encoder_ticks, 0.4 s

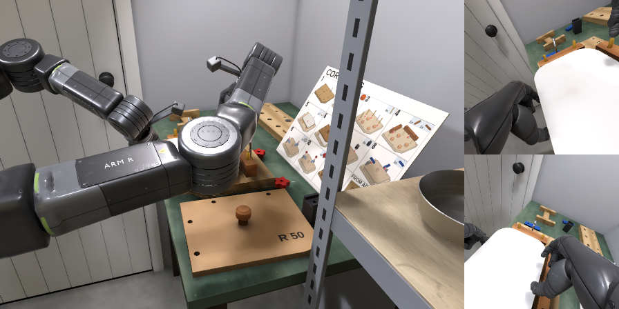R joints 102 38 -75 54 112 -80 -25, 627 -229 146, -19 17 -97, 68 74 0, 35, tips 12 12 124, 14 82 125, 6 43 75, -10 40 67, -21 37 60. L joints 115 -13 -106 80 78 -96 147, 498 -121 54, 21 -16 -97, -62 -79 0, 35, tips 9 -13 123, 13 -83 125, 6 -44 74, -10 -40 66, -20 -34 60. Torso joints 209. Base. Camera -50 -681 492, 75 47 -47, 53 -85 1
3209,2476,1190,2664,3324,1137,1767,35,12,12,124,14,82,125,6,43,75,-10,40,67,-21,37,60,3357,1900,844,2957,2932,957,3726,35,9,-13,123,13,-83,125,6,-44,74,-10,-40,66,-20,-34,60,209,0,0,2048

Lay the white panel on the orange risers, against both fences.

3213,2476,1192,2664,3324,1133,1769,35,15,12,124,15,81,125,6,43,75,-10,41,66,-21,38,59,3337,1891,861,2922,2906,944,3703,34,9,-13,124,13,-83,125,6,-44,74,-10,-40,67,-19,-34,60,208,0,0,2048
